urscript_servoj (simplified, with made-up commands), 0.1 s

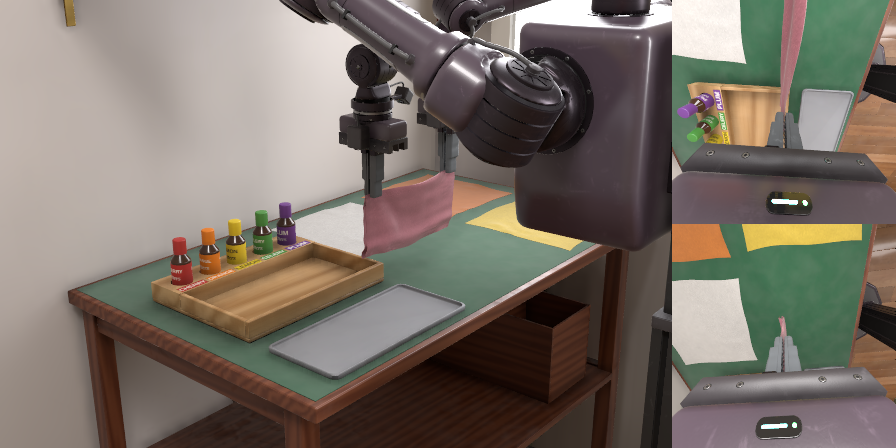R joints 126 43 -123 111 -74 21 -114, 455 -211 165, 0 1 -100, -100 4 0, 2. L joints 120 9 -114 94 -69 28 82, 464 -9 167, 0 1 -100, -100 5 0, 2. Torso joints 683. Base. Camera -446 1080 598, 64 -70 -33, -74 -67 -3
right: servoj([2.2017, 0.7577, -2.1445, 1.9434, -1.2992, 0.3697, -1.9963])
right: rq_move(251)
left: servoj([2.0921, 0.1494, -1.9878, 1.6455, -1.1994, 0.4844, 1.4320])
left: rq_move(251)
set_torso([0.683])
set_base([0.000, 0.000, 0.0000])

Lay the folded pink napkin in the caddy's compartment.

right: servoj([2.2010, 0.7532, -2.1430, 1.9430, -1.2998, 0.3701, -1.9939])
right: rq_move(255)
left: servoj([2.0923, 0.1546, -1.9884, 1.6482, -1.1984, 0.4836, 1.4312])
left: rq_move(253)
set_base([0.000, 0.000, 0.0009])
